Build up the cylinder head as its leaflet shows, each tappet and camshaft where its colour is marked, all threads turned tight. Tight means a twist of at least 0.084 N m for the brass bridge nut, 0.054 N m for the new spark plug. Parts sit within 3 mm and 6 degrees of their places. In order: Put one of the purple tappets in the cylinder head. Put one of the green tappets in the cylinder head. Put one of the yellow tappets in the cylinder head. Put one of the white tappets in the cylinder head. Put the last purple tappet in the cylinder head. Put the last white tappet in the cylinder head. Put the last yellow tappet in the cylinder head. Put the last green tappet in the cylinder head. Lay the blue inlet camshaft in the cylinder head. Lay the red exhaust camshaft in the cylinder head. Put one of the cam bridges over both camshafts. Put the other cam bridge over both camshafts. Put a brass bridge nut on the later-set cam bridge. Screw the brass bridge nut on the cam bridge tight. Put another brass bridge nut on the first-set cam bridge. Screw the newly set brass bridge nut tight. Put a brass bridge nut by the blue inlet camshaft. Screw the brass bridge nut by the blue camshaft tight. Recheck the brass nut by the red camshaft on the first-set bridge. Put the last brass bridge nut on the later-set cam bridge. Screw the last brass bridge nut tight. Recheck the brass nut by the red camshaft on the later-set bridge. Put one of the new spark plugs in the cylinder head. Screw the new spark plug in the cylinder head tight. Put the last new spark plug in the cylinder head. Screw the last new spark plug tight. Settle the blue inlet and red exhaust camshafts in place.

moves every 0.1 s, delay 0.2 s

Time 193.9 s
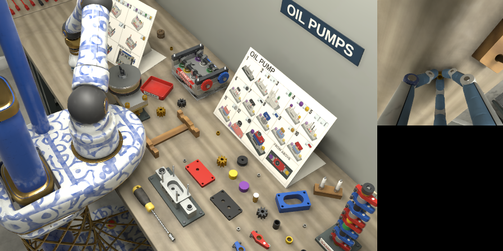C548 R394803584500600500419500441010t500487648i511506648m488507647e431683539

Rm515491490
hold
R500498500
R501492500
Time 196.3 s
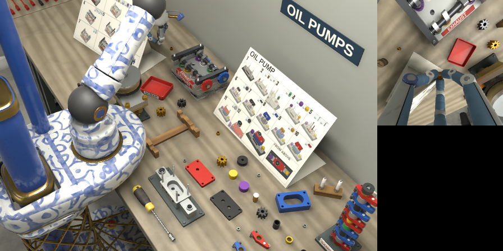C548 R476761596499600500441500419007t500488646i510505646m490506646e475672519

R512517502
R504512501
R501507500500499500500
R500503500
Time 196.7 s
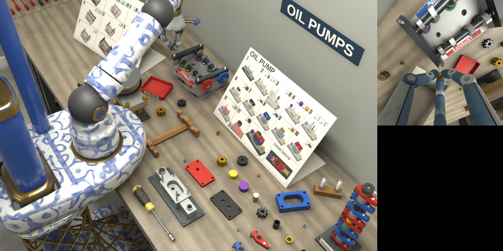C548 R489769598499600500443500418007t500488646i510505646m490506646e480680522

hold
hold
hold
hold
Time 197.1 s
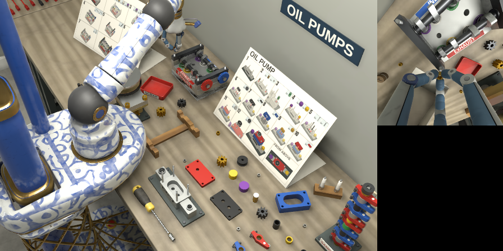C548 R489771598499600500444500417007t500488646i510505646m490506646e480681522

R500501499500498500500
R499503499500494500500
R499505500500489500500
R499506500500486500500i483491489m514491491
R499506500500486500500
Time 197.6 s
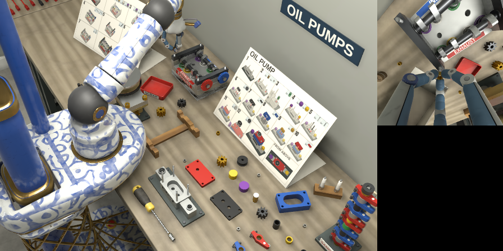C548 R489771598499600500447500415007t500488646i510505646m490506646e480681522

R499507500500488501500
R499508500500492501500
R500508500
R500507499
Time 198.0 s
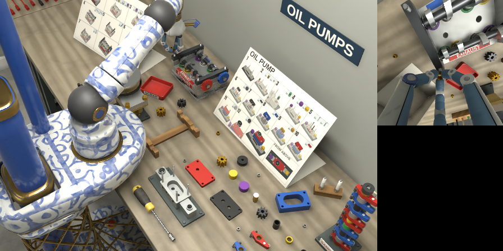C548 R488774598499600500465499406007t500488646i510506646m489505646e481684522

R500507499i485491490
R500507499i487492491m516493491
Rt500513493i488492493
R500504500500500500500i490492494
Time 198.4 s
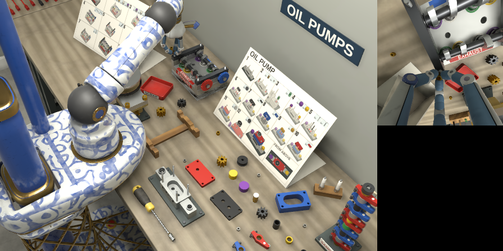C548 R488776598499600500468500405007t500487647i508505644m488504646e481685523

R500504500
hold
hold
R500504499500504500500
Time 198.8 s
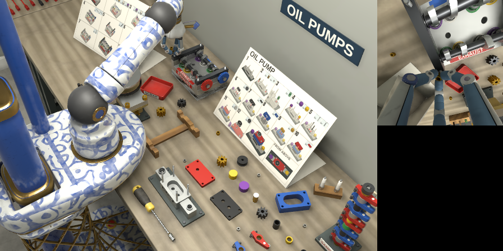C548 R488777598499600500469500405007t500487647i507505644m488504646e481685523

R500504499500510499500i491492495m518494490
R500503499500519499500
R500503499500529500500
R500503499500540500500
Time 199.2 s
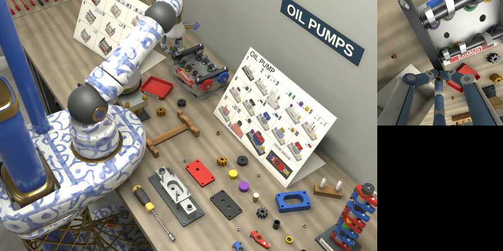C548 R488777598500600501462500407007t500487647i507505644m488504646e481684523

R499503499500548500500
R499503499500551500500
R500501500500551500500t499514492i486493492m514491491
R499500500500551500500
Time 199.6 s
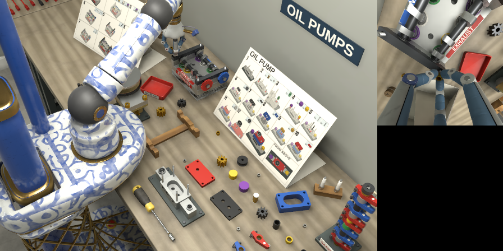C548 R488777598500600501418501443007t500487646i510504645m490506646e478682524

R499500500500551500500
R499499500500550500500
R499499500500550500500t500513493i485493492m512490492
R499499500500551500500
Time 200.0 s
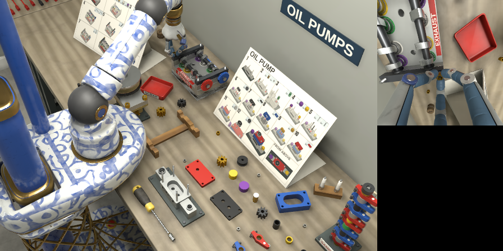C548 R488778598500600501402500517007t500487646i511504646m491507645e474679525

R499499500500550500500
R499499500500550500500
R499499500500551500500
R498499500500551500500t500514493i486494492m513489491
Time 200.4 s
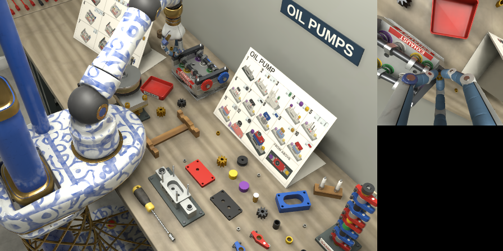C548 R488778598500600501442500581007t500487646i510504646m490506646e469678527

R498499500500550500500
R499499500500550500500
R499499500500549500500
R498499500500539500500i487492492m515490490
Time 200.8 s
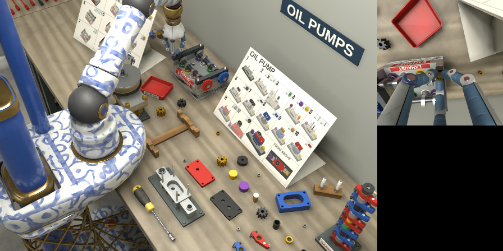C548 R488778598501600500516499599007t500488646i509506646m489506646e464677529

R498499500500526500500
R499499500500513500500
R499499500500504500500
hold
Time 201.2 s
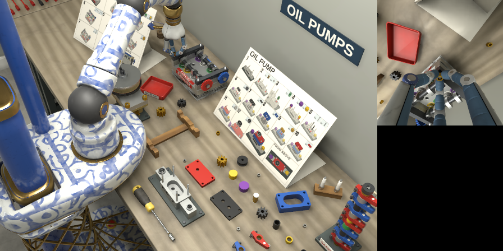C548 R488778598501600500568499573007t500488646i508506646m488506646e460677531

hold
Rt500506497i494495496m508495496
R498499500500496501500t500499500i499500500m501500500
R500498499500489501500i501501500m499500500
R501497499500480500500t500498500i502501500m499500500
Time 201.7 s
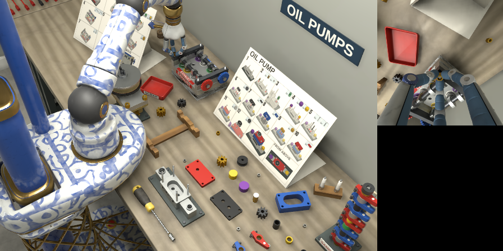C548 R488778598501600500571499570008t500488646i509506646m488506646e460677531

R501498499500466500500m499501499
R500499499500455500500t500497499i502501499m498501499
R500500500500450500500t500497499i503501499m498502499
R500500500500449500500t500497500
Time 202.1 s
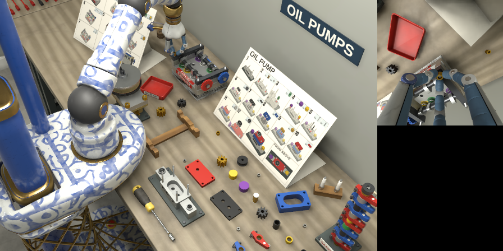C548 R488777598500600500546500589013t500486646i511508646m486507647e462677530

R501500500500450500500i504501500m500501500
R500500499500450500500i503501501
R500500500500449500500
R500500500499450500500i501500501
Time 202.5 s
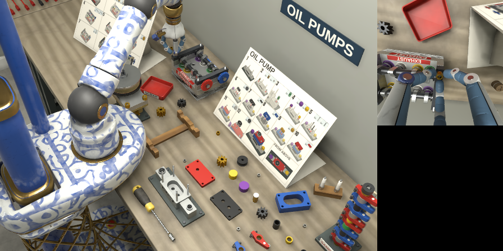C548 R489777598501600501471500596018t500483646i513509646m484508646e467677528

R500500500499450500500
R500499500500449501500
R500500499500449501500
R500500500500450500500
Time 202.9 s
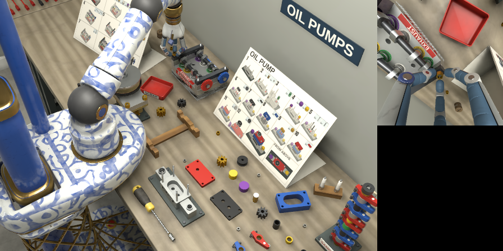C548 R488777598501600500412501548019t500482646i516509647m485509646e472679526

R499500500500450500500
R500500500500451500500
R500500500500459500500
R500499500500469500500
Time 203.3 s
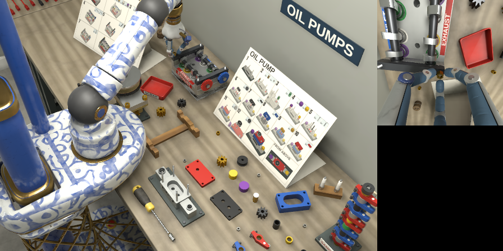C548 R488777598500600500404500473019t500482646i516509647m485509646e476681525

R500499500500481500500
R500500499500490500500
hold
hold
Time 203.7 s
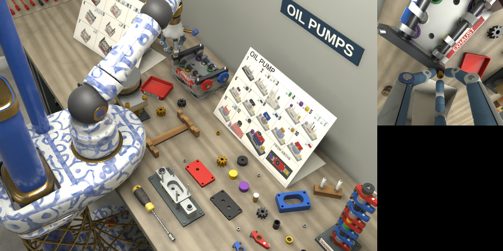C548 R488777598501600500428501431019t500482646i516509647m485509646e478682524

hold
Rt500504501i496497500m503498501
hold
Rt500505500i495497500m504498500
Rt500506500i495497500m505497500
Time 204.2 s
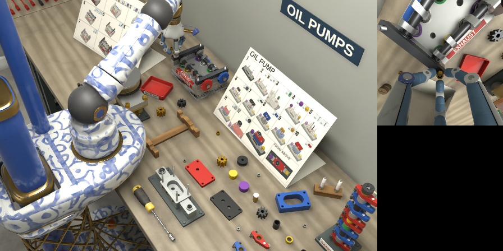C548 R488777598501600500430501428019t500483646i515509647m485508646e479682524

R500500499500501500500t500501500i499500500m505497500
R500500499500504500500m505498500
R500501500500513500500t500505497i494497497m504498497
R500500500500524500500t500511495i488493494m509495494
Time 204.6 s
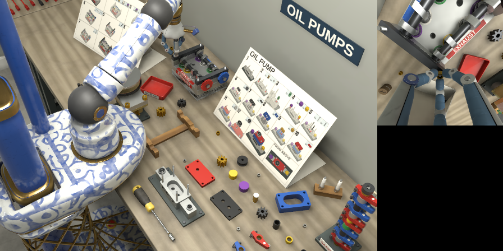C548 R488777598501600500430501429010t500486648i512507648m489506647e479682523

R500500500500537500500t500513494i486492492m511493492
R500500500500546500500i486492492
R500499500500550500500t500513494i485491491m513492492
R500499499500551500500t500514493i484490490m515491490
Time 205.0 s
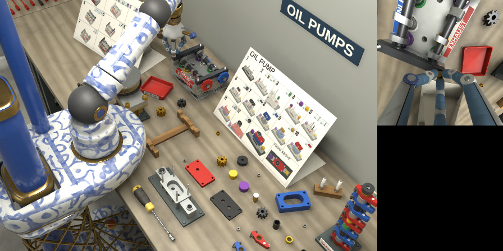C548 R488777598500600500409500459008t500487647i510506647m490506647e477681524

R500499499500551500500m515490490
R500499500500551499500
R500499500500551499500i484489490
R500499499500551500500
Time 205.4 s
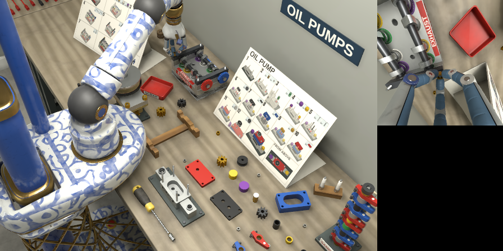C548 R489777598500600500406500534007t500488647i510506647m490506646e473679526

R500499499500551500500
R500499500500551500500
R500499500500551500500
R500499500500551500500
